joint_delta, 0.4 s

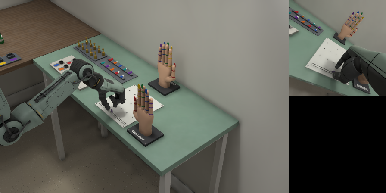R joints -20 1 109 -8 -74 12, 554 163 46, 0 0 -100, 99 13 0, 4, tips 19 39 148, 21 73 150, 7 52 89, -13 48 79. Torso joints 650. Base. Camera 159 -1067 1066, 32 73 -60, 91 -41 0

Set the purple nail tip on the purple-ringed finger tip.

R501497477503527498499t500501500i500500500m500500500r500500499 B500500500
